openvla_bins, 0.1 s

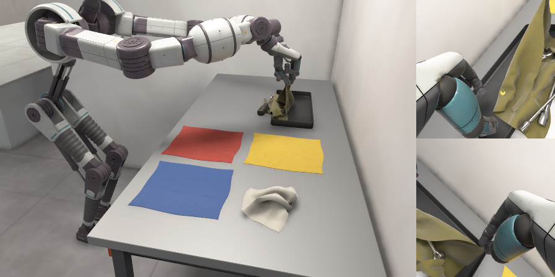R 317 -229 1357, 13 88 45, 99 -15 1, 0, tips 12 56 150, 26 62 153, 9 56 79. L 370 -286 1633, 1 90 44, -76 -28 59, 29, tips 21 -24 153, 22 -92 155, 9 -54 93. Base. Camera 1435, 0 -90 -44

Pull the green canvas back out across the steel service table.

128 128 128 128 128 128 0 128 128 128 128 128 128 128 128 128 127 131 127 128 136 132 45 129 125 127 129 131 128 128 128 126 128 128 128
